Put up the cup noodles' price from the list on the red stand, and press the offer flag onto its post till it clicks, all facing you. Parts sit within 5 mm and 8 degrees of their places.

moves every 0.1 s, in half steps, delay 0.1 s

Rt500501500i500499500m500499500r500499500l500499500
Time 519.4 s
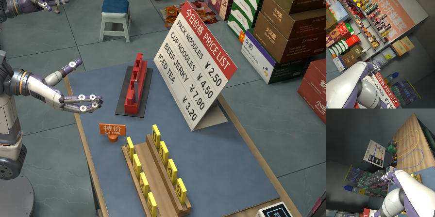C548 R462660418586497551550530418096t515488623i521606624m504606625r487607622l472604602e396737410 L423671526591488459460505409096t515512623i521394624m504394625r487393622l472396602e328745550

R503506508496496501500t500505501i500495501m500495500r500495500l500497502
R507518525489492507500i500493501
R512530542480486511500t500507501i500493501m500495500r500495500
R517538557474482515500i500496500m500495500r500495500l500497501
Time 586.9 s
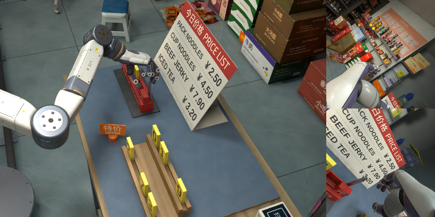C548 R498717476529591470592482536034t514522624i524571625m507571625r490541566l479539559e437692405 L400671555598488486486505401096t515512623i521394624m504394625r487393622l472396602e302745552

R530516393504502495500
R530520393506500496500
R527526398
R525530408503500497500
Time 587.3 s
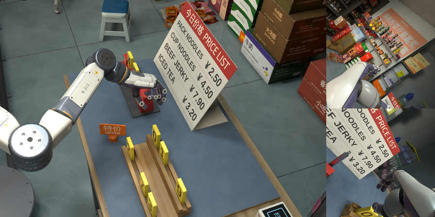C548 R503719457532591473591478535034t514522624i524571625m507571625r490541566l479539559e430688385 L400671555598488486486505401096t515512623i521394624m504394625r487393622l472396602e302745552

R518532434
R511532459502500496500
R505522483501500498500
hold
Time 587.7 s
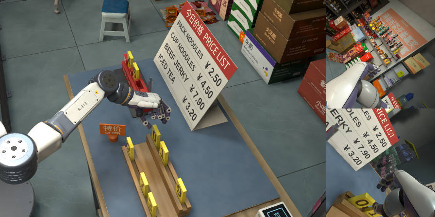C548 R507726441534591474591476534034t514522624i524571625m507571625r490541566l479539559e424684375 L400671555598488486486505401096t515512623i521394624m504394625r487393622l472396602e302745552

hold
hold
R499518502t501505500i500495500m500495500
R499534502502500501500
R499544502t500505500i500495500m500495500
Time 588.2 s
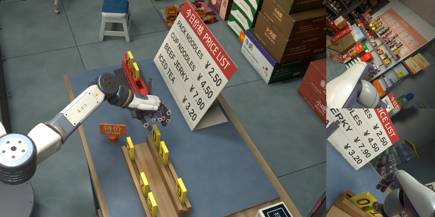C548 R507728441534591475591475534032t515523624i524570625m507570625r490541566l479539559e424684375 L400671555598488486486505401096t515512623i521394624m504394625r487393622l472396602e302745552

R500538500t500504500i500495500m500495500
R500532500t500504500i500495500m500495500
R500524500t500504500i500495500m500495500
Rt500504500i500495500m500495500
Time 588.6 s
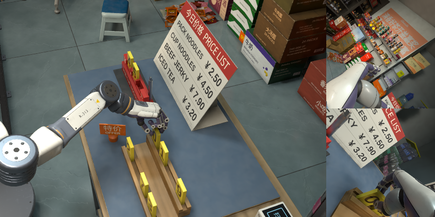C548 R507736442534591475591476534018t515529624i524563625m507563625r490541566l479539559e423687375 L400671555598488486486505401096t515512623i521394624m504394625r487393622l472396602e302745552

R500504500t500504500i500495500m500495500
R500500500t500504500i500494500m500495500
Rt500499500i500494500m500499500
Rt500504499i499498499m500498499
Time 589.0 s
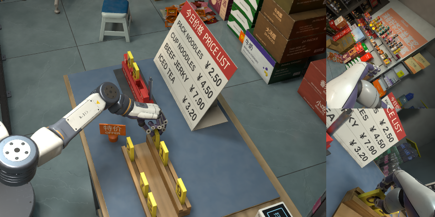C548 R507737442534591475591476534009t515532625i524557626m507558626r490541566l479539559e423687375 L400671555598488486486505401096t515512623i521394624m504394625r487393622l472396602e302745552

Rt501514496i498496498m499494497r500500498l500501499
Rt502522492i498493496m499491495r500500497l500500497
R500498500t503522492i498491496m499490495l501500497
R500490500i498490496m499489495r500500497l501501497
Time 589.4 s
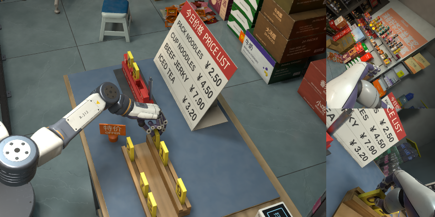C548 R507737442533591475591476534007t515535624i523556625m506557625r490541564l479539557e423687375 L400671555598488486486505401096t515512623i521394624m504394625r487393622l472396602e302745552

R500480500r500500497l501501498
R500470500r500500497l500500498
R498466504t503521492r500500497l500500498
R491466516499500502500
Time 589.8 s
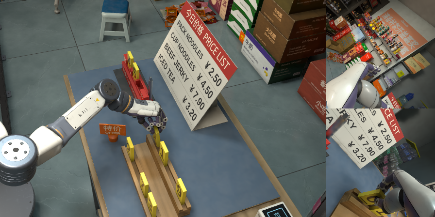C548 R507734442534591475591476534007t515535624i523556625m506556625r490541560l479540554e423686375 L400671555598488486486505401096t515512623i521394624m504394625r487393622l472396602e302745552

R482472525i499489496r500501497l500501498
R486484522
hold
Rt502521492r499501499l500501499
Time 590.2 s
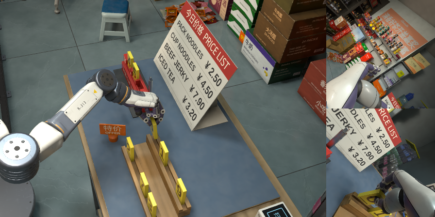C548 R504728445533591475591477534006t515534624i524556625m506556625r490541557l479541552e424686376 L400671555598488486486505401096t515512623i521394624m504394625r487393622l472396602e302745552

hold
hold
R483492528499500502500e511502516
R467482555498500504500e519512532
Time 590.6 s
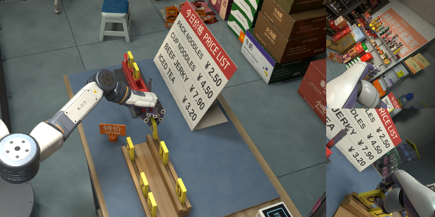C548 R504728446533591475591477534006t515534624i524556625m506556625r490542556l478542551e425686377 L400671554598488486486505401096t515512623i521394624m504394625r487393622l472396602e302745552

R455478578498500504500e527518549
R453480587496500505500
R454482591496498505500
R457482593498498505500
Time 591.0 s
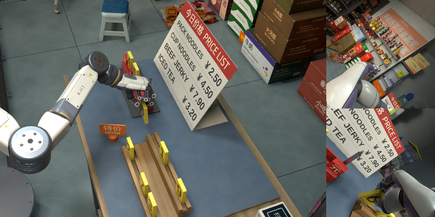C548 R495724462530592473592480535006t515534624i524556625m506556625r490542556l478542551e429689385 L400671555598488486486505401096t515512623i521394624m504394625r487393622l472396602e303745552

R461486594498498505500
R466486597
R476490599497498503500
R486492601496498505500e519506600
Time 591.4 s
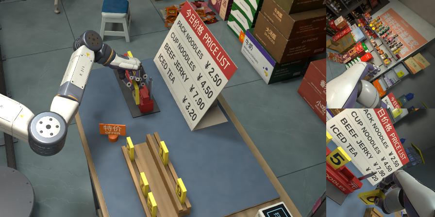C548 R488722478528592473592483536006t515534624i524556625m506556625r490542556l478542551e435695402 L400671554598488486486505401096t515512623i521394624m504394625r487393622l472396602e303745552

R502496595e515498596
R514498583499500502500
R524502561
R526504540
